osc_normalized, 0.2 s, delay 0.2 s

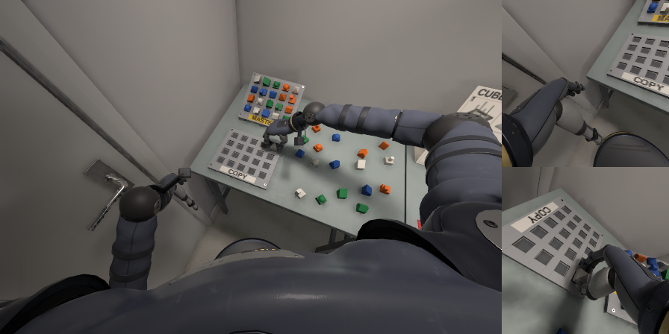R 531 -182 41, 0 0 -100, 51 86 0, 23, tips 15 27 124, 24 65 125, 6 65 125, -10 43 56, -22 42 51. L 355 154 93, -5 -32 -94, -91 -37 17, 96, tips 15 12 123, 21 -106 124, 4 -106 125, -13 -107 122, -28 -104 102. Base. Camera 114 -11 652, 47 -8 -88, -17 -99 0

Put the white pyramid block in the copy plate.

[0.007, 0.002, -0.034, 0.023, -0.004, -0.009, 0.82, 0.000, 0.000, 0.000, 0.000, 0.000, 0.000, 0.000, 0.000, 0.000, 0.000, 0.000, 0.000, 0.000, 0.000, 0.000, 0.000, 0.000, 0.000, 0.000, 0.000, 0.000, -1.00, 0.000, 0.000, 0.000, 0.000, 0.000, 0.000, 0.000, 0.000, 0.000, 0.000, 0.000, 0.000, 0.000, 0.000, 0.000, 0.000, 0.000, 0.000]
